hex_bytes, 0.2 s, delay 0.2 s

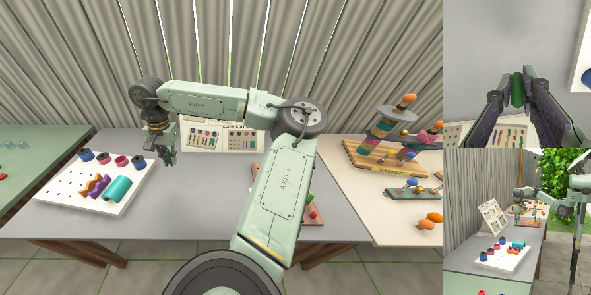R -183 403 376, 0 100 0, -98 0 17, 15. Base. Head 0 42. Camera 553, 0 67 74, 100 0 0

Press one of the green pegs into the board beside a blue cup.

800800800800800800FFE78B9C87FB800800
